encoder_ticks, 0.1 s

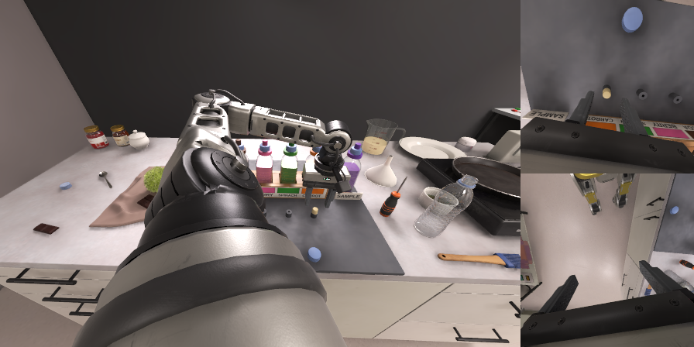R joints 136 26 -96 97 -47 99 -107, 340 -71 380, 0 0 -100, 0 100 0, 110. L joints 50 89 -58 118 -95 83 -85, 333 399 76, -1 0 -100, -91 41 1, 47. Torso joints 476. Base. Head 74 37. Camera 64 84 464, 22 77 -60, 96 -28 0
3600,2347,958,3154,1516,3180,826,110,2614,3057,1384,3387,970,2996,1082,47,476,0,0,2048,2887,2466

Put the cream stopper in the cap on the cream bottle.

3600,2347,958,3155,1516,3180,826,110,2604,3056,1377,3385,960,2977,1082,47,476,0,0,2048,2886,2466
